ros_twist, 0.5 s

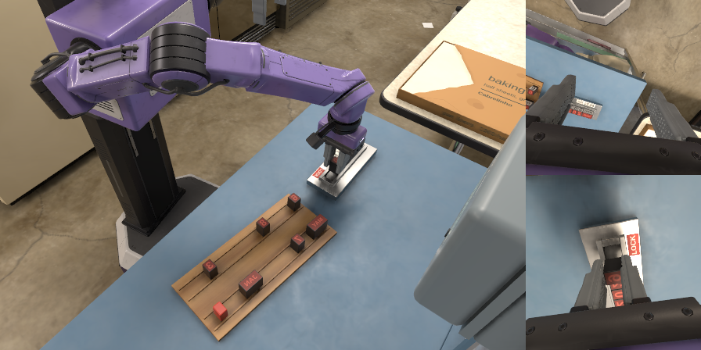R 554 8 67, 0 0 -100, -98 18 0, 23. L 298 169 310, 0 0 -100, 0 100 0, 94. Camera 698 -629 773, -30 57 -76, 88 47 0

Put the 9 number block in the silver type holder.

right_twist: {linear: {x: 0.002, y: 0.007, z: -0.032}, angular: {x: 0.00, y: 0.00, z: 0.00}}
right_gripper: {position: 0.000}
left_twist: {linear: {x: 0.000, y: 0.000, z: 0.000}, angular: {x: 0.00, y: 0.00, z: 0.00}}
left_gripper: {position: 0.094}
